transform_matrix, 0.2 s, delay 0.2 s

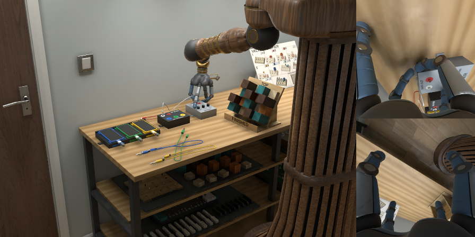R 412 -497 283, 0 0 -100, 0 100 0, 195, tips 0 -110 179, 109 0 179, 0 109 179, -109 0 179. L 808 162 28, -11 9 -99, -64 -77 0, 5, tips 0 10 163, 136 0 166, 3 -15 165, -136 0 165. Base. Camera -1331 1165 938, 85 -34 -39, -38 -93 -1
right matrix: -1.000 0.000 -0.002 0.412 0.000 1.000 0.001 -0.497 0.002 0.001 -1.000 0.283; gripper: 0.195; thumb: 0.000 -0.110 0.179; index: 0.109 0.000 0.179; middle: 0.000 0.109 0.179; ring: -0.109 0.000 0.179
left matrix: 0.762 -0.638 -0.110 0.808 -0.631 -0.770 0.091 0.162 -0.143 0.001 -0.990 0.028; gripper: 0.005; thumb: 0.000 0.010 0.163; index: 0.136 0.000 0.166; middle: 0.003 -0.015 0.165; ring: -0.136 0.000 0.165
base: 0.000 0.000 0.000

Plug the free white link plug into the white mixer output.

right matrix: -1.000 0.000 -0.003 0.411 0.000 1.000 0.000 -0.497 0.003 0.000 -1.000 0.283
left matrix: 0.762 -0.638 -0.111 0.809 -0.631 -0.770 0.093 0.160 -0.145 0.000 -0.989 0.030; gripper: 0.000; thumb: 0.000 -0.004 0.152; index: 0.126 0.000 0.172; middle: -0.002 0.012 0.142; ring: -0.126 0.000 0.172
